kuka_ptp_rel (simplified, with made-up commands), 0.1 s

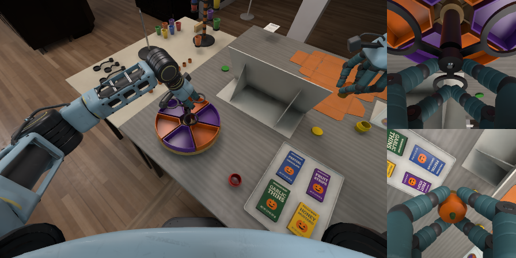R joints 104 75 -87 94 95 -106 29, 453 -423 350, 0 0 -100, 99 -15 0, 6, tips 20 -9 130, 19 14 130, -19 9 130, -19 -7 129. L joints 61 23 -65 88 59 -76 -78, 560 11 187, 29 -31 -91, 71 70 -1, 20, tips 18 17 130, 19 -19 130, -19 -5 130, -19 5 130. Torso joints 740. Base. Head 0 57. Camera 124 -2 657, 54 0 -84, 0 -100 0

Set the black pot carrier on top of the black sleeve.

R: GRIP(0.0)
L: PTP_REL {A1 -0.09, A2 -0.06, A3 -0.05, A4 -0.29, A5 -0.06, A6 0.22, A7 -0.19}
L: GRIP(5.4)
